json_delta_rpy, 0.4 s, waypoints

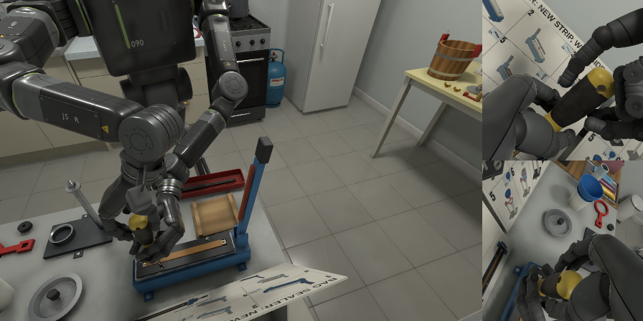R 554 -211 245, 8 14 -99, -37 -92 -16, 36, tips 15 22 125, 24 72 125, 6 73 125, -10 42 56, -22 42 51. L 564 -233 191, 40 -90 -17, -92 -40 0, 9, tips 15 -35 125, 24 -58 126, 6 -58 125, -10 -40 66, -21 -39 60. Base. Camera 877 -176 659, -63 38 -68, 52 85 -1

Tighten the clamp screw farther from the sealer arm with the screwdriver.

{"right": {"position": {"x": -0.6, "y": 1.3, "z": 7.1}, "rotation": {"roll": -0.2, "pitch": 1.1, "yaw": 33.5}, "grip": 0.60, "thumb": {"thumb_x": 0.0, "thumb_y": -10.3, "thumb_z": 0.0}, "index": {"index_x": 0.0, "index_y": 11.0, "index_z": 0.0}, "middle": {"middle_x": 0.0, "middle_y": 10.3, "middle_z": 0.0}, "ring": {"ring_x": 0.1, "ring_y": -2.0, "ring_z": 7.6}, "little": {"little_x": 1.1, "little_y": -3.2, "little_z": 7.3}}, "left": {"position": {"x": -0.3, "y": 0.1, "z": 0.2}, "thumb": {"thumb_x": -0.1, "thumb_y": -0.2, "thumb_z": 0.0}, "index": {"index_x": -0.2, "index_y": 0.7, "index_z": -0.5}, "middle": {"middle_x": 0.0, "middle_y": -0.2, "middle_z": 0.1}, "ring": {"ring_x": 0.0, "ring_y": 0.0, "ring_z": -0.5}, "little": {"little_x": 0.2, "little_y": 0.0, "little_z": 0.0}}}
